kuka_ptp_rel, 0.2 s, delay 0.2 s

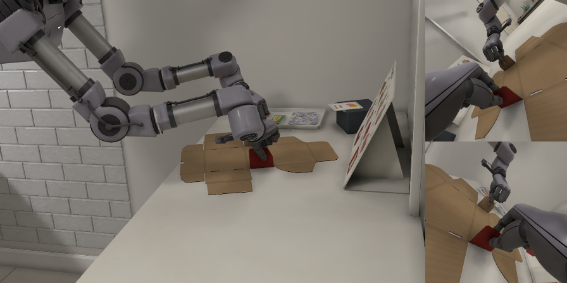R joints 30 -1 70 54 -76 -81, 611 -89 43, 25 32 -91, 21 90 37, 0, tips 15 38 125, 21 54 126, 5 44 74, -11 40 66, -27 38 60. L joints 30 -1 70 54 -76 -81, 611 88 45, 25 -32 -91, -21 90 -38, 0, tips 14 -39 126, 21 -53 127, 5 -43 74, -11 -40 66, -27 -38 60. Torso joints 477. Base. Camera 454 -1482 588, 1 94 -34, 100 -4 -8

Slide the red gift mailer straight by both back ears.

R: PTP_REL {A1 0.09, A2 0.04, A3 -0.04, A4 0.04, A5 -0.03, A6 0.02}
R: SET_thumb({thumb_x 0.1, thumb_y 3.9, thumb_z -0.3})
R: SET_index({index_x -0.2, index_y -1.9, index_z 0.1})
R: SET_middle({middle_x 0.0, middle_y 0.0, middle_z -1.0})
R: SET_ring({ring_x 0.0, ring_y 0.0, ring_z -1.0})
R: SET_little({little_x 0.0, little_y 0.0, little_z -1.4})
L: PTP_REL {A1 0.06, A2 0.01, A3 -0.06, A4 0.01, A5 0.00, A6 -0.01}
L: SET_index({index_x -0.2, index_y -0.3, index_z 1.2})
L: SET_middle({middle_x 0.0, middle_y -0.1, middle_z -1.7})
L: SET_ring({ring_x 0.0, ring_y -0.1, ring_z -1.7})
L: SET_little({little_x 0.0, little_y 0.0, little_z -1.4})
